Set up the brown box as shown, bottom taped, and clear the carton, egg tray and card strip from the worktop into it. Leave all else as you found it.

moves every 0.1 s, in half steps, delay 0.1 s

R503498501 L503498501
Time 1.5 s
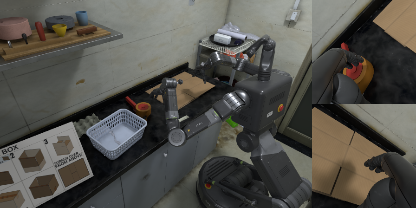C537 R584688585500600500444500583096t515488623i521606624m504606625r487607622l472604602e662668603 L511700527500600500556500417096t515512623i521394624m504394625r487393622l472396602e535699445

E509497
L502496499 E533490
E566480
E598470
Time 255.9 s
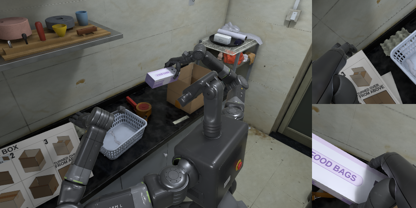C537 R529651534465593488432483571069t515507625i520592628m504590625r487589621l472603603e625656509 L436657412484598514567521429096t516536606i521371607m504369608r488369605l469375583e442654320

B503493488
B508484474
Rt499528497i500492501r501496500 B511473458
B514465446
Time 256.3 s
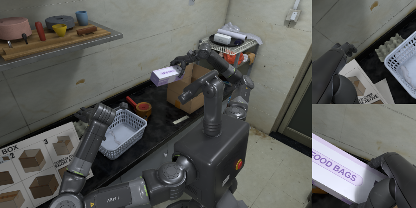C537 R541651542465593491437483576069t515507625i520592628m504590625r487589621l472603603e637656511 L440658427486598516561521424096t516536606i521371607m504369608r488369605l469375583e440654337

B515459438
B516456431
B516456431
B516458433
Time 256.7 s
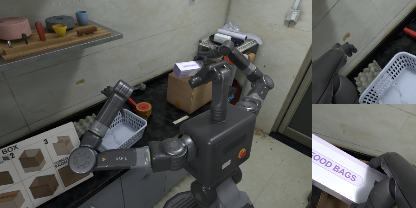C537 R583652563463593498454484587069t515507625i521592628m504590625r488589621l472603603e670656512 L461658471489598518544521413096t516536606i521371607m504369608r488369605l469375583e442654382

B515462441
B512469450
B509477463
B506487478
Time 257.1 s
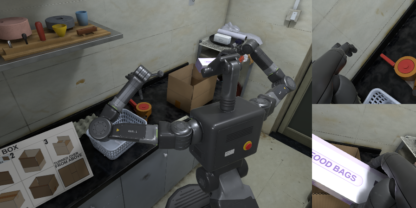C537 R615652573463593503467484593069t515507625i521592628m504590625r488589621l472603603e690656509 L481657499491598519531521407096t516536606i521371607m504369608r488369605l469375583e447654410

hold
hold
hold
hold
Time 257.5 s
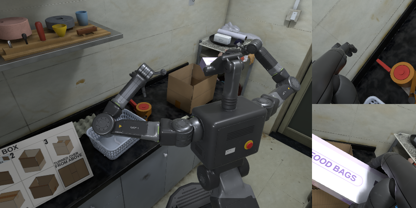C537 R619651572464593504469483594069t515507625i521592628m504590625r488589621l472603603e696656508 L483658502492598519529521407096t516536606i521371607m504369608r488369605l469375583e450654417

hold
hold
hold
hold
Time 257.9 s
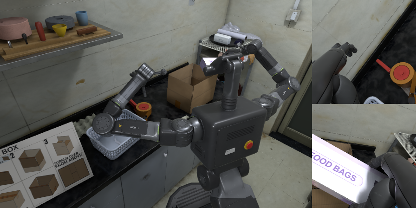C537 R620652573463593504469484594069t515507625i521592628m504590625r488589621l472603603e696656508 L483657503492598519529521407096t516536606i521371607m504369608r488369605l469375583e450654418

L456512497498494499500
L412526499496488498500
L393532497495486496500
L396532496495486496500
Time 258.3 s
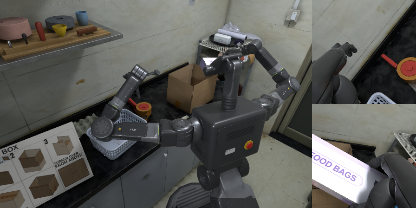C537 R619652573463593504469484594069t515507625i521592628m504590625r488589621l472603603e696656508 L469662503492598516536518408096t516536606i521371607m504369608r488369605l469375583e449657410

Ri500493501 L398532497496484498500
L398530497496484498500
L397530499496486498500
L397530499496486498500
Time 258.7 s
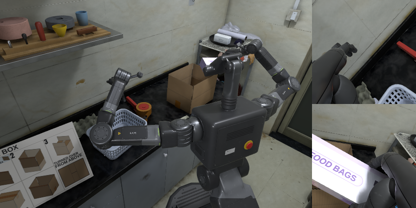C537 R619652573463593504469484594069t515507625i521592628m504590625r488590621l472603603e696656508 L446669502493599512546514412096t516536606i521371607m504369608r488369605l469375583e450659405

L398532497496484498500
L398532497496484498500e500500500
L399534498494486498500
L403538495495486496500
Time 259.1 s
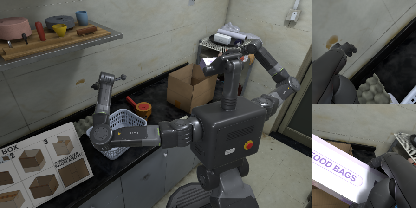C537 R619651573463593504469484594069t515507625i521592628m504590625r488590621l472603603e696656508 L423677502494600507556509417096t516536606i521371607m504369608r488369605l469375583e450659405

L410550493495488496500
L415556491495490496500
L421562487495490496500
L428568486495490496500
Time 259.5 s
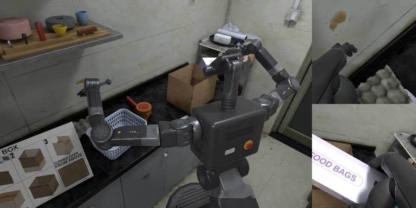C537 R619652573464593504469484594069t515507625i521592628m504590625r488590621l472603603e696656508 L407688500498600503562504422096t516536606i521371607m504369608r488369605l469375583e449661408

L440570488496492498500
L454570490498494499500
L473568493498498499500
L485568494
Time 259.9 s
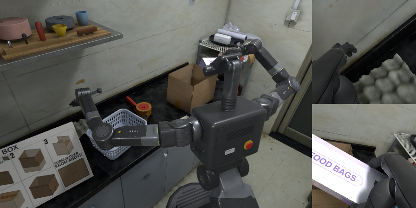C537 R619652573464593504469484594069t515507625i521592628m504590625r488590621l472603603e696656508 L394705497500600500566500425096t516536606i521371607m504369608r488369605l469375583e450666412

L493568495
L496562494e502512496
L500538496
hold
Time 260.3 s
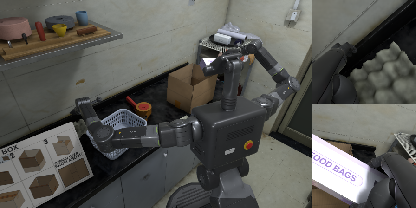C537 R619652573464593504469484594069t515507625i521592628m504590625r488590621l472603603e696656508 L392718496500600500566500425096t516536606i521371607m504369608r488369605l469375583e450669412

L503498499
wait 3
L502498501
L501498503
hold
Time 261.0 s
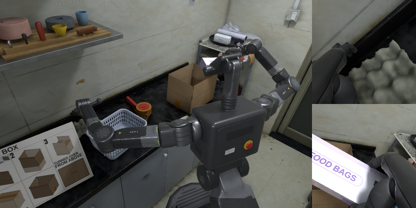C537 R619652573464593504469484594069t515507625i521592628m504590625r488590621l472603603e696656508 L393718497500600500566500425096t516536606i521371607m504369608r488369605l469375583e450669412

hold
hold
L501514498
Ri500494500r500495501 L501530498
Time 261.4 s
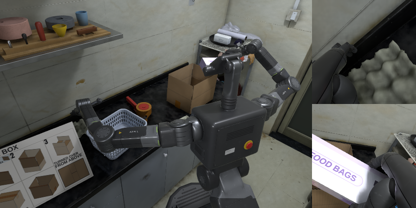C537 R619652573464593504469484594069t515507625i521592628m504590625r488590621l472603603e696656508 L392719497500600500566500425096t516536606i521371607m504369608r488369605l469375583e450669412

L503536499
L503532499
Rr500496500 L501526498
L501522498
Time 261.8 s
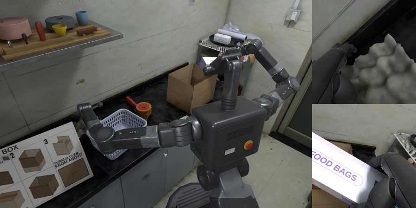C537 R619652573464593504469484594069t515508625i521592627m504590626r488590622l472603603e696656508 L392727497500600500566500425096t516536606i521371607m504369608r488369605l469375583e451672413

L503520499
L503520499
L500520500
Lt500499502
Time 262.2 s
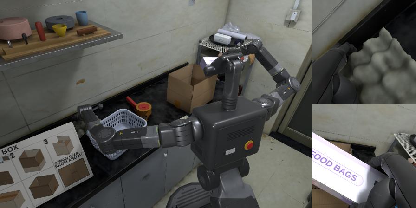C537 R620652573463593504469484594069t515508625i521592627m504590626r488590622l472603603e696656508 L393729497501600499566499425096t515537605i521370607m504369608r488369605l469375583e451673414

Lt500498502
Lt500498503
hold
hold
